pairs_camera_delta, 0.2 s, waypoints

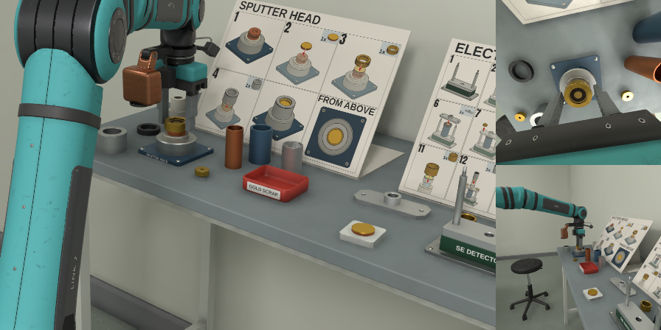R -140 -87 1623, -5 93 37, 83 25 -51, 56. Camera 600, 5 -93 -37

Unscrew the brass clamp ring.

position x=+1 y=+0 z=+0 rotation rx=-1.9 ry=+32.0 rz=+12.8
